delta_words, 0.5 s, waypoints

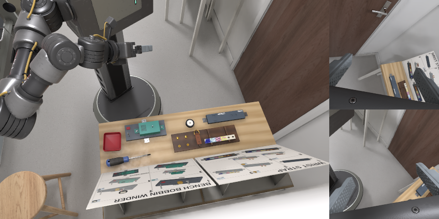R -75 599 533, 52 59 62, 85 -43 -30, 110. L 415 515 860, 67 58 -47, -29 -38 -88, 110. Base. Camera 1002, 5 90 44, 100 -5 0

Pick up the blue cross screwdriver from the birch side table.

R right 5 down 2 near 4 tipaway 0 L right 5 down 2 near 5 tipaway 0 B609500499
